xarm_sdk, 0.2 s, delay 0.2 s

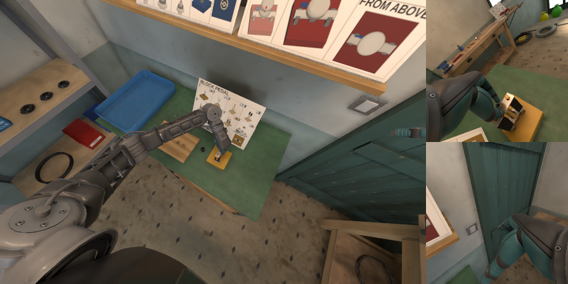R 539 -258 612, 49 29 -82, 50 -87 0, 96, tips 15 -12 123, 21 106 124, 4 106 125, -13 107 122. L 491 149 147, 0 1 -100, 43 90 1, 7, tips 15 -31 125, 16 -62 125, 7 -44 66, -10 -41 58. Base. Head 31 64. Camera 213 32 846, 38 22 -90, 51 -86 0
right.set_servo_cartesian([539.0, -257.8, 612.0, -179.8, -34.8, 29.9])
right.set_gripper_position(850)
right.move_thumb(14.9, -12.0, 123.1)
right.move_index(21.1, 105.7, 124.2)
right.move_middle(3.9, 106.3, 125.3)
right.move_ring(-12.5, 106.7, 121.6)
left.set_servo_cartesian([491.2, 149.3, 147.0, 179.6, 0.1, 154.6])
left.set_gripper_position(60)
left.move_thumb(15.1, -31.0, 124.6)
left.move_index(15.7, -62.0, 124.8)
left.move_middle(7.1, -43.6, 66.0)
left.move_ring(-9.8, -41.5, 58.4)
base.move(0.0, 0.0, 0.0)
head.move(30.5, 63.9)

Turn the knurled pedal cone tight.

right.set_servo_cartesian([539.1, -258.0, 612.3, -179.8, -34.8, 29.9])
left.set_servo_cartesian([491.6, 149.1, 147.9, 180.0, 0.3, 206.1])
left.set_gripper_position(80)
left.move_thumb(15.2, -29.6, 124.5)
left.move_index(14.8, -62.9, 125.8)
left.move_middle(6.1, -43.6, 68.0)
left.move_ring(-9.8, -40.4, 63.1)
